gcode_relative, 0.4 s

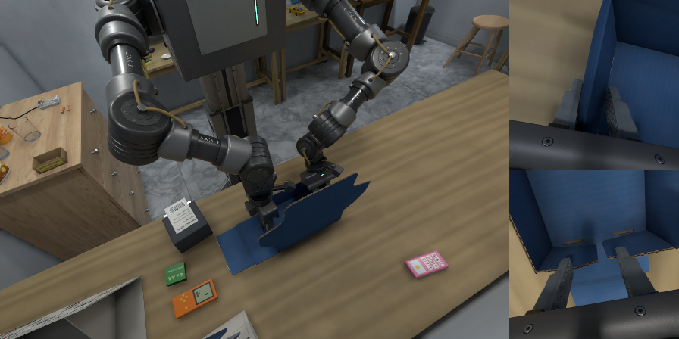R 491 -123 83, 1 0 -100, 100 4 1, 51. L 498 97 35, 44 0 -90, 1 -100 1, 28. Base. Camera 849 -245 762, -62 20 -76, 43 89 -11

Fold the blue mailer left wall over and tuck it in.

T1 G91 G1 X5.8 Y1.5 Z12.0 A0.0 B0.0 C0.0 S53.3
T2 G91 G1 X-1.3 Y-2.6 Z1.3 A-0.3 B2.1 C-0.2 S31.2
